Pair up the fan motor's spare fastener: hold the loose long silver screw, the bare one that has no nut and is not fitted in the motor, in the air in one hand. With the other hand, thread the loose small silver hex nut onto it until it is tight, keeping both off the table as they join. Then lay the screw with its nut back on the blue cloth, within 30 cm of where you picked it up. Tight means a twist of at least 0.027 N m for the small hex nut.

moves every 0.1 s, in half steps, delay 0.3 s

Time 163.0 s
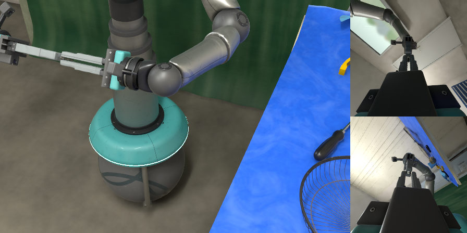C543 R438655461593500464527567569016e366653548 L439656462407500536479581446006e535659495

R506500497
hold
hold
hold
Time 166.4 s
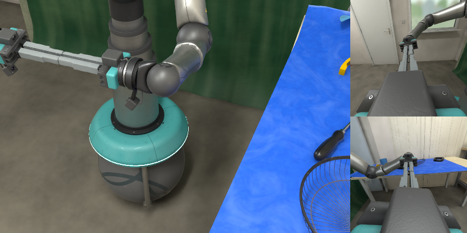C543 R439655460593500464467538414006e360623536 L438656462407500536535518592006e512673503

R502500501587500467500 L500500500413500533500
R502500501543498482500 L500500500455500517500
hold
hold
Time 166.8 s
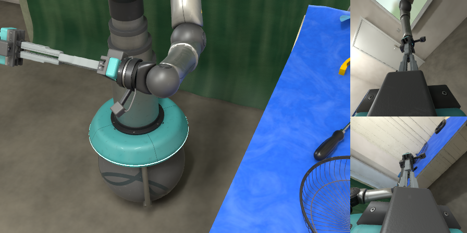C543 R439655460593500463488595470006e361617533 L438656462407500536519586548006e509674503

hold
hold
L498500499500500500510
L500500500500500500507
hold
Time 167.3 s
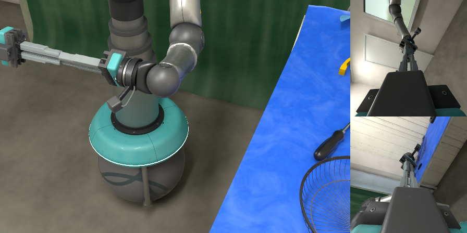C543 R439655460593500464493598480006e361617533 L438656462407500536515591538006e508674503

hold
R501500498494500503500 L500500500506500497500
R501500498455500517500 L500500500545500483500
R500500500413500533500 L498500499587500467500
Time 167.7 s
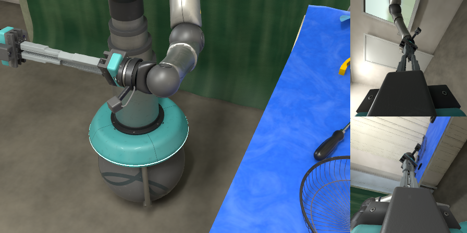C543 R439655460593500464493598480006e361617533 L438656462407500536515591538013e508674503

R500500500393500541500 L497500501607500459500
R502498501390500542500e494520512 L499498502610498458500
R502498501390500542500 L500500500611498456500
R502498501388500541500 L500500500613500457500
